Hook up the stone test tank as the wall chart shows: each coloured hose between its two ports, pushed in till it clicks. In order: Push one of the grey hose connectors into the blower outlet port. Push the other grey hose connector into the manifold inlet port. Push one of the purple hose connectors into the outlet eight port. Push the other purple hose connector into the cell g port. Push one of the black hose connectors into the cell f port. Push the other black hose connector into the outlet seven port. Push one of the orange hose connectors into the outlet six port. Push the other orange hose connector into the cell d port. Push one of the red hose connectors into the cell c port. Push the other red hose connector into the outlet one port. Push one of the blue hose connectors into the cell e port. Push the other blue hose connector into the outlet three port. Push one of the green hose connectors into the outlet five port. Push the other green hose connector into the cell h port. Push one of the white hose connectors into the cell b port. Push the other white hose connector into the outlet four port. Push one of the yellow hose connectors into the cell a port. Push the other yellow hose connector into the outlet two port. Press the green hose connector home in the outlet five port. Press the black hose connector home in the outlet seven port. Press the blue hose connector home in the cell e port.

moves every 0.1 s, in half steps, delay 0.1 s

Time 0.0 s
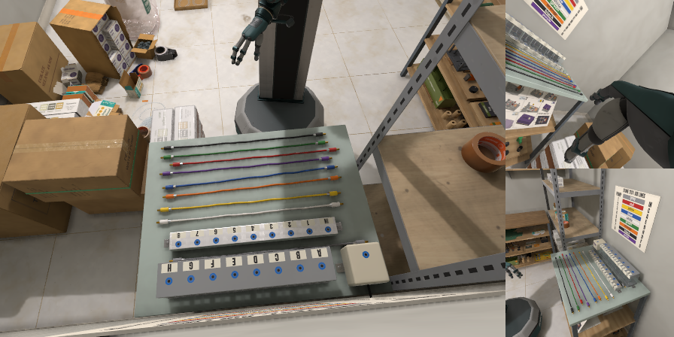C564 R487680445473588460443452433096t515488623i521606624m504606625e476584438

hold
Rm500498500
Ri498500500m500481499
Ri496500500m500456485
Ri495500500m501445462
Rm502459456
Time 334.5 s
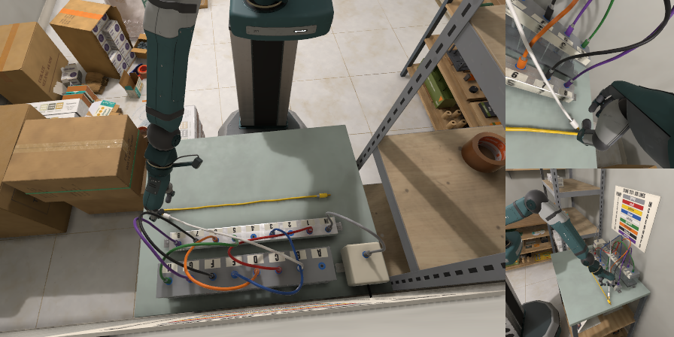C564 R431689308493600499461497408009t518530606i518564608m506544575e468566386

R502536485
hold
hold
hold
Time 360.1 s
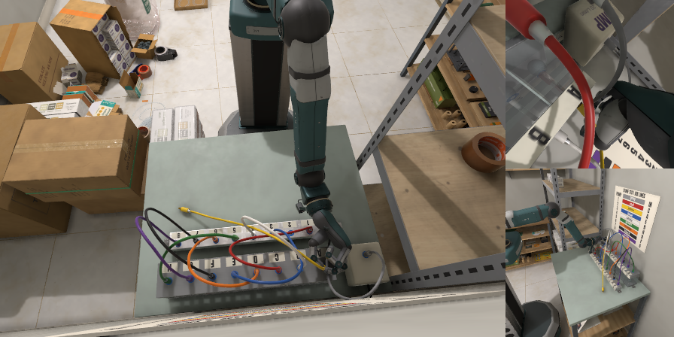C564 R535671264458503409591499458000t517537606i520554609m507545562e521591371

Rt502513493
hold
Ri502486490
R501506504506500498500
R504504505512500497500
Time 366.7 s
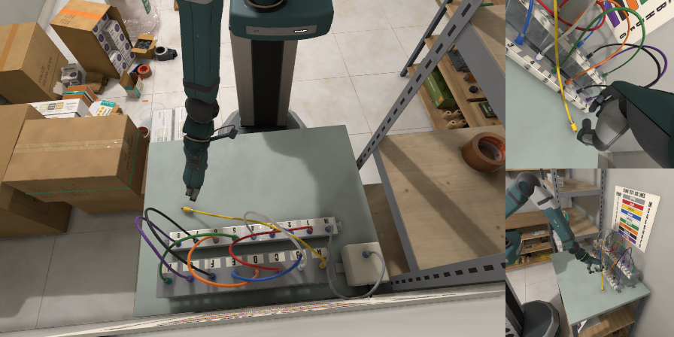C564 R453679319483598496483493402008t518530606i518563608m507543574e480551391

R463558465502514491500
R480570475501504498500
R492568481
R499544490
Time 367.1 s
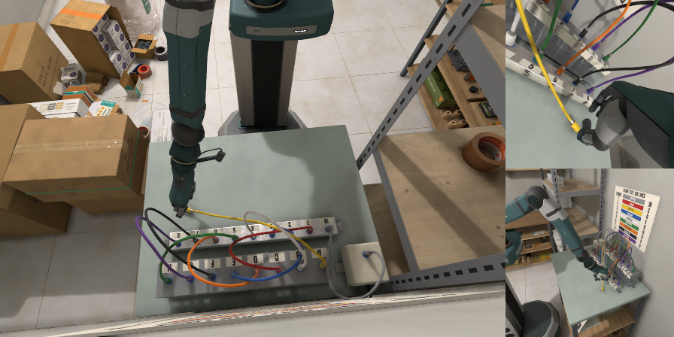C564 R446693312490600500473497404008t518530606i518563608m507543574e473566383

R501516498498500501500
R501500502
hold
hold
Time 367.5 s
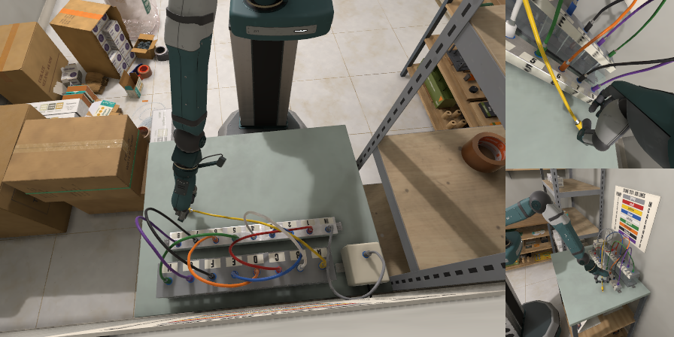C564 R446695311490599499472496404008t518530606i518563608m507543574e473568382

hold
R500516500501498502500
R500532500
R499536498
R500530500
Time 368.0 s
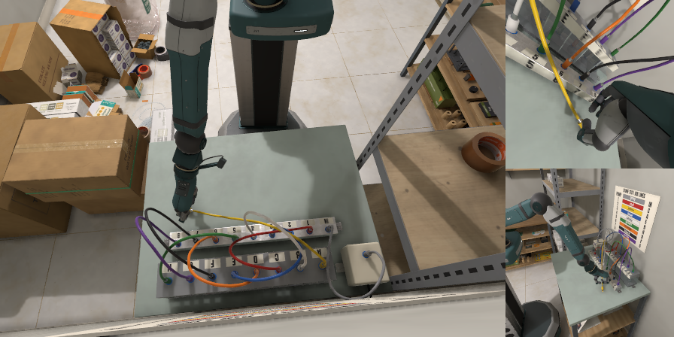C564 R446699311489599499473496404008t518530606i518563608m507543574e472571381

R500526500
R502524501
R502516499
hold
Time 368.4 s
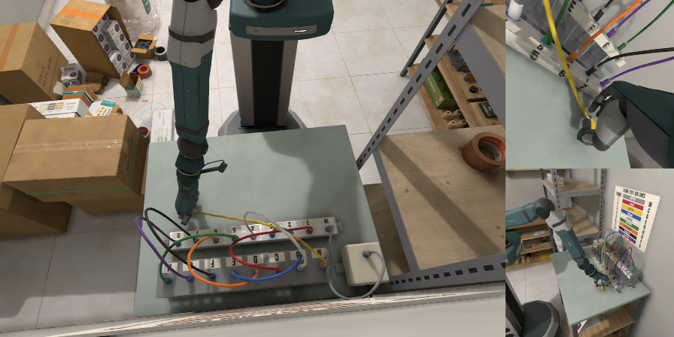C564 R446705311489599499473496404008t518530606i518563608m507543574e472576379

hold
hold
Rt500505500i501495500
hold
hold
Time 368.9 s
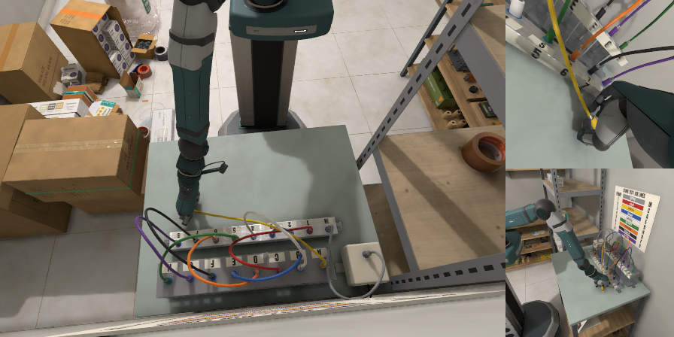C564 R446705311489599499474496404007t518531606i518563608m507543574e472576379

Ri500495500
Rt500501500
Rt500497500i500495500
Rt500498500i500499500
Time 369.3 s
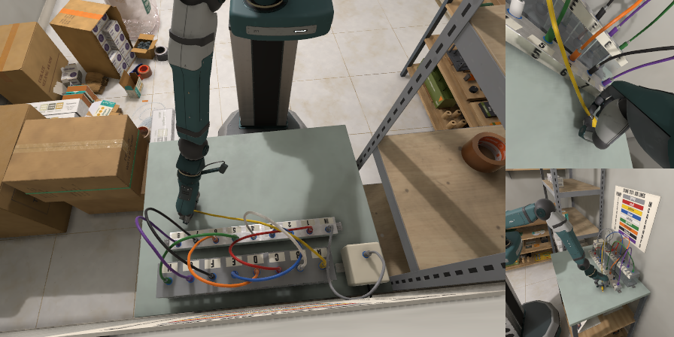C564 R446705311489599499474496404000t518535606i519556608m507543574e472576379

Rt500505497i501495497m500500499
Rt501511495i502492495m500500497
Rt501513493i502489493
Rt501512494m500500497
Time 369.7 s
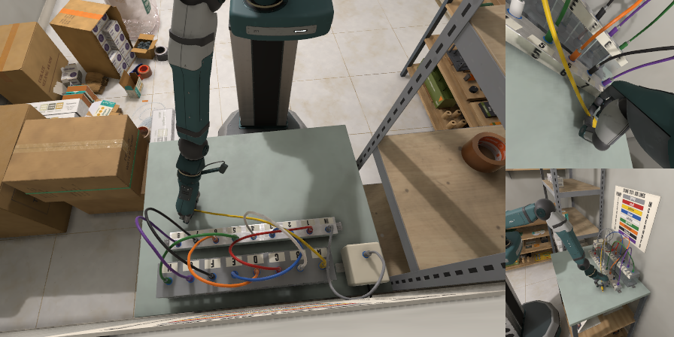C564 R446705311489599499474496404000t518536606i519554607m507543573e472576379

Ri501489494m500500497
Rm500500497
Rt501512494m500500497
Rm500500497
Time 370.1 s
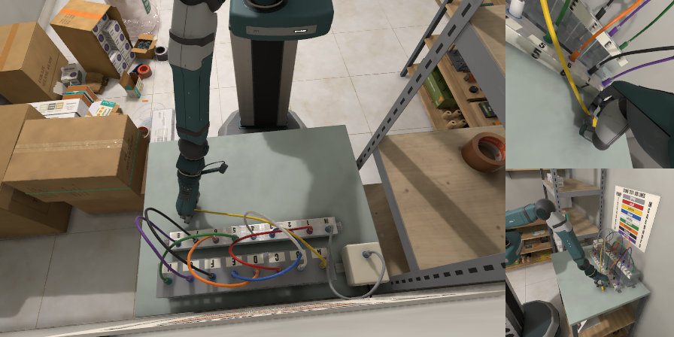C564 R446705311489599499474496404000t518537605i520553607m507543569e472576379

hold
R500498500i502488493m500500497
R500484500
R500466500
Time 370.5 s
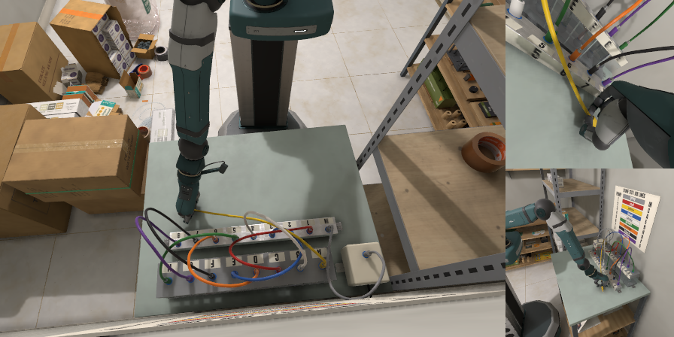C564 R446705311489599499474496404000t518537606i519553607m507543565e472576379

R505454503t501513493m500501499
R512452507498502499500
R529444512486514489500
R545436518475526480500
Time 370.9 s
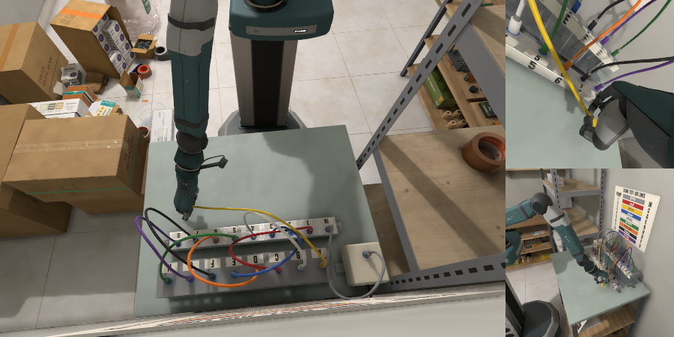C564 R447697312490599498473495404000t518537606i520553607m507544563e473569382

R557436525469530474500
R564444527468530470500
R577462530470524469500
R589482532472518469500
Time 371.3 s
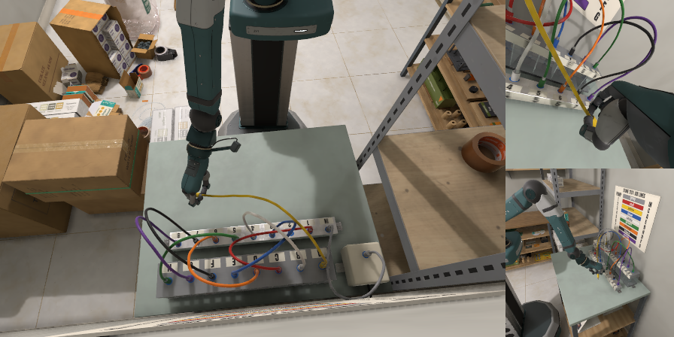C564 R461682316507597475450481415000t518537606i520553607m507544563e481555387

R594498529472516467500
R595506520471514465500
R598512515472510460500
R601512512471510456500
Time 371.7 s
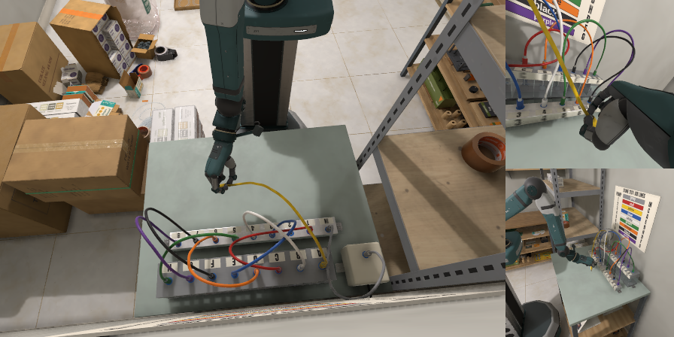C564 R478681321523587456438478425000t518537606i520553607m507544563e486557385

R600512508472508454500
R598512501471506452500
R597510488476502453500
R594510473478498454500
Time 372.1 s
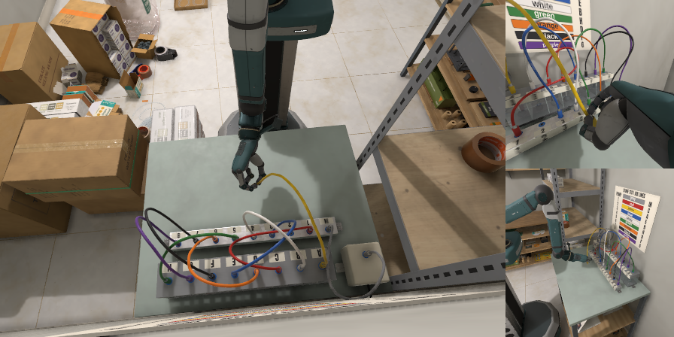C564 R500682321544565438427486433000t518537606i520553607m507544563e496567377

R585510454481498456500
R570510440483500457500
R550510435487498470500
R530512437490498488500
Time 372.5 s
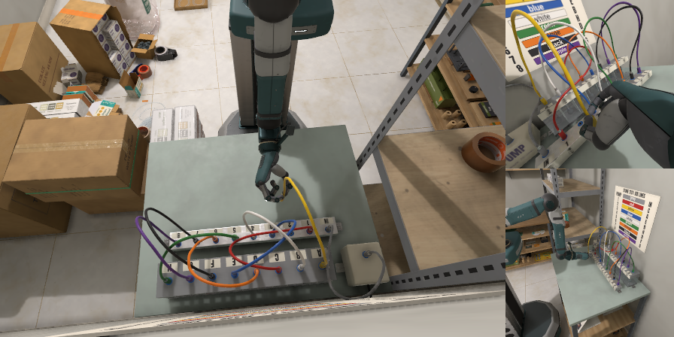C564 R518683312561537431425501434000t518537606i520553607m507544563e506578373

R517512437493498498500
R511514436494498502500
R507514446
R504516457
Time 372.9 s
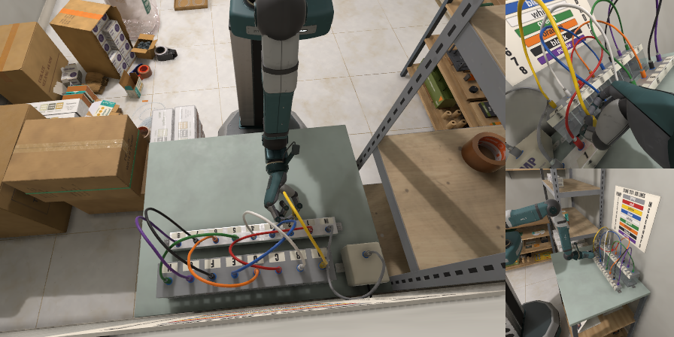C564 R523686298564530429426501433000t518537606i520553607m507544563e509586371

R499510475
R497504490
hold
hold
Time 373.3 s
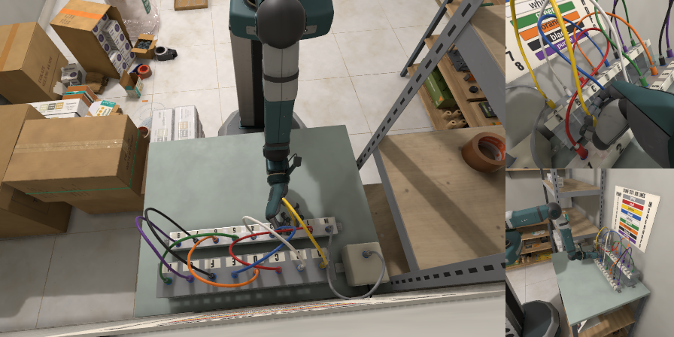C564 R524688292564530430426500432000t518537606i520553607m507544563e509590370

hold
R495506504
R492514507
R495518506
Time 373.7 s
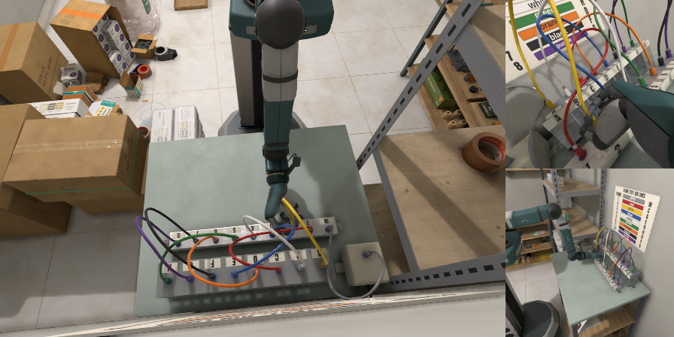C564 R523689293564530429426500433000t518537606i520553607m507544563e509590370

R500516500
R501512498499500498500
R499510498
R500506500500500500500
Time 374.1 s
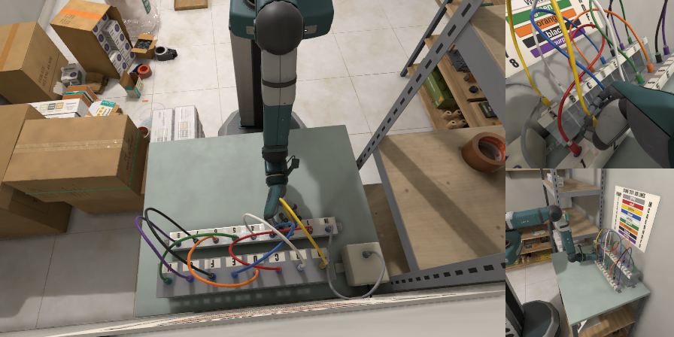C564 R522691293564529429426500433000t518537606i520553607m507544563e508593369

hold
hold
hold
hold
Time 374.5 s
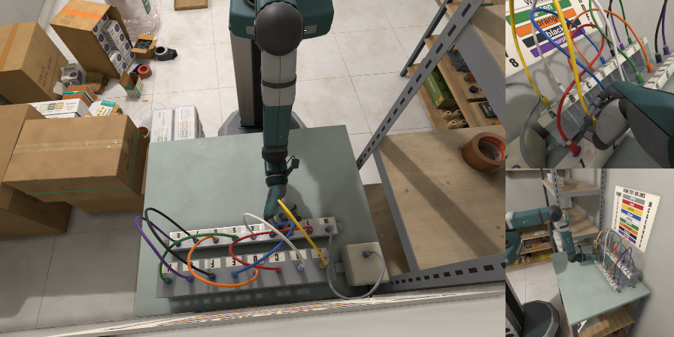C564 R522692293564530429426499433000t518537606i520553607m507544563e508593369

hold
R501504498511498509500
R500504494520496519500
R502504493525494522500
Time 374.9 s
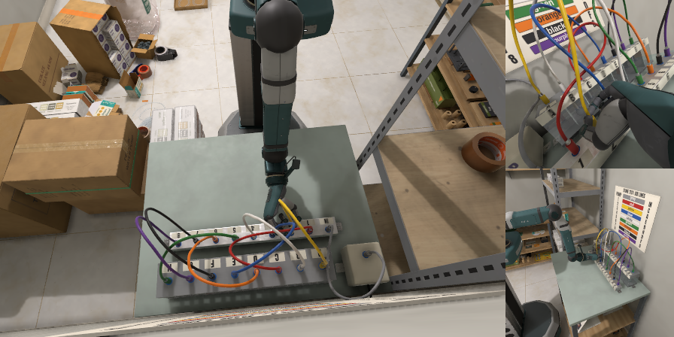C564 R522692292563536431426499432000t518537606i520553607m507544563e508592369

R502504493523492522500
R503506495515494514500
R501510498
R501514502
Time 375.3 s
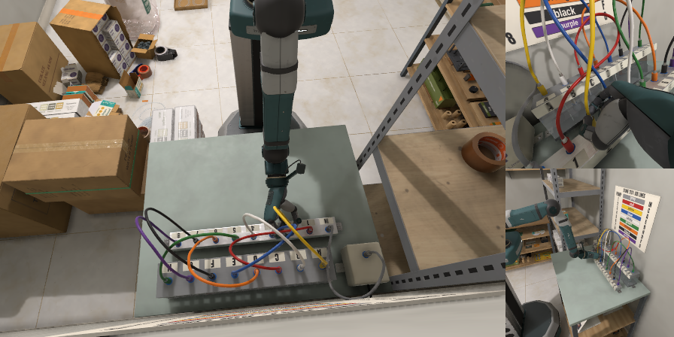C564 R522693292560551439429500429000t519536606i520553607m507544563e508585371

R501518502
R503522503
R503524503
R503526503
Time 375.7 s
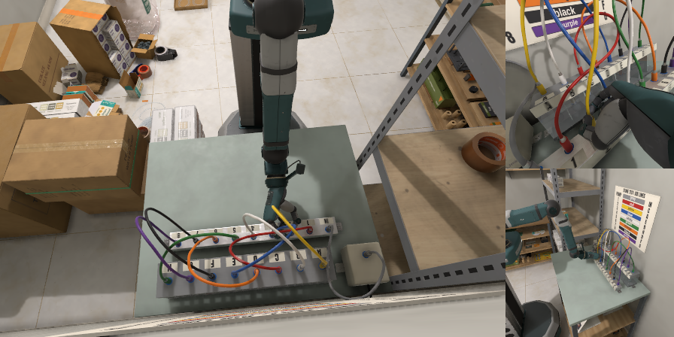C564 R522694292560551439429499429000t520536605i520553607m507544563e508586371

R503528503
R505526503
R504522505
hold
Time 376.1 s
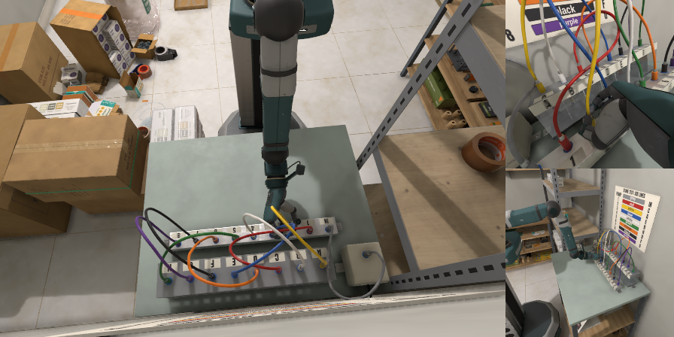C564 R522695292560551439429498429000t520536605i520553607m507544563e508587370

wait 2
R505516503
R505510503
R505514503
R505518503
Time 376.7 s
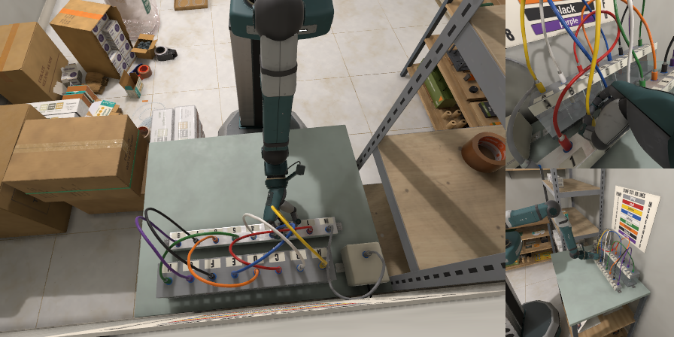C564 R522695292560552439429499429000t520536606i520553607m507544563e508586370

R505522503
R507526504
hold
hold
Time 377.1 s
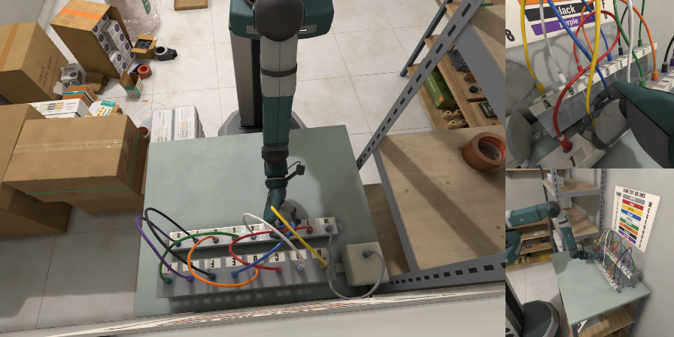C564 R522695292560551439429498429000t520536605i520553607m507544563e508587370

hold
hold
hold
R505518503t499512495i501490495
R503510503t499505498i500498498m500500504
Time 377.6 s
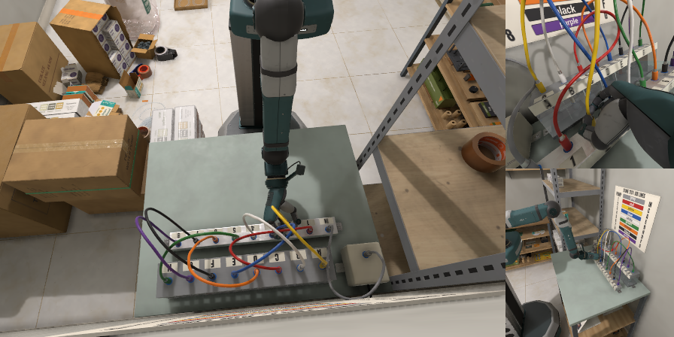C564 R522695292560552439429499429000t520536606i520553607m507544563e508587370

R503504503t498498501i499506501m500498508
R504500501t498495502i498509501m500499508
R506498500t497495502i498509501m499500506
R507498502t498496500i498508500m499501504
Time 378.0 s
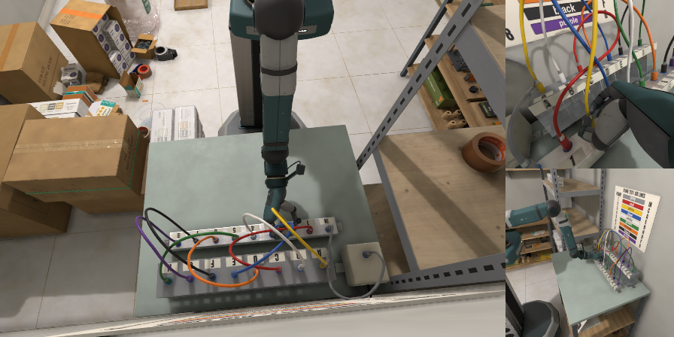C564 R522694292560552439429499429003t518533607i519559608m507543571e508586371

Rt500499499i499506500
hold
hold
hold
R493494510
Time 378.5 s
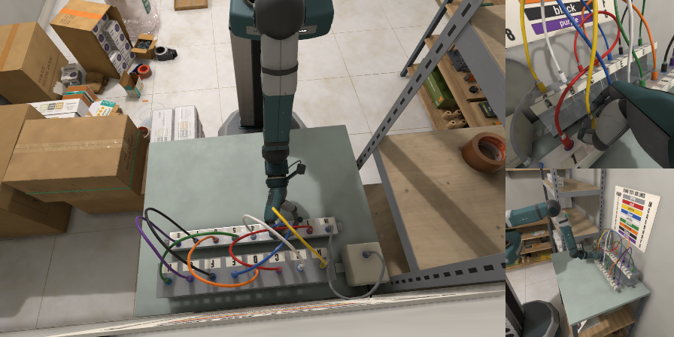C564 R522694292560552440429500429008t518531606i518564608m506544574e508585371

R482486524500502500500i499501500
R482476539502502499500
R486468552504502501500i499500500
R491466561504500501500
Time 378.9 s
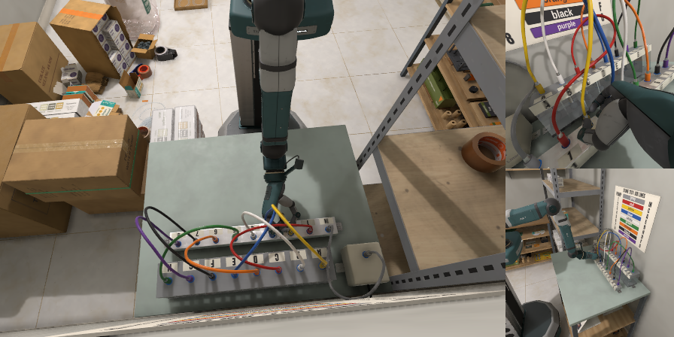C564 R520692296560552439429500430008t518531606i518564608m506544574e507582372

R496464564504500501500
R502466564504500501500i500498500
R503468566506500500500
R498466573510500499500
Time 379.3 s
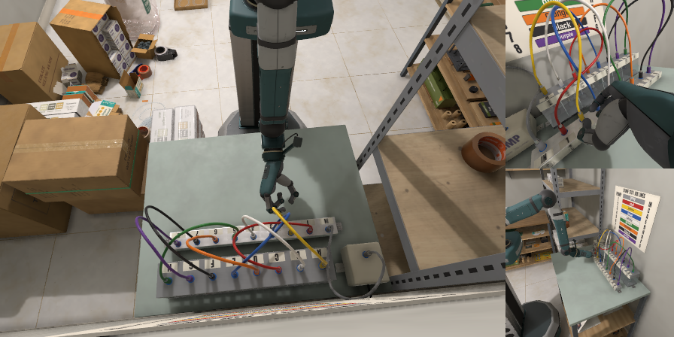C564 R519685310559555441429502430008t518531606i518564608m506544574e507571375

R496466580513500500500
R496466585513500500500
R494468585513500500500
R494468585513500500500
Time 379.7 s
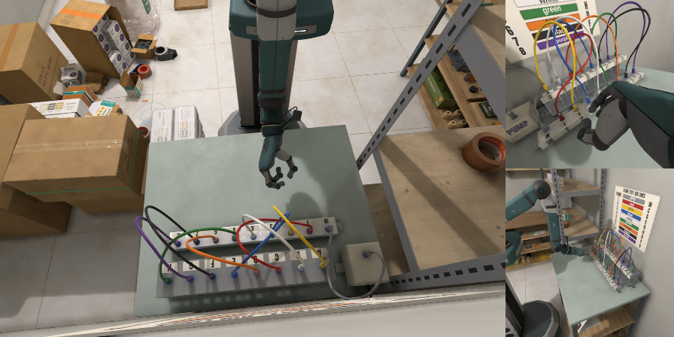C564 R518678327559560446428508431007t518531606i518563608m506544574e506559381

R494470579513500500500
R496482551
hold
R502500501
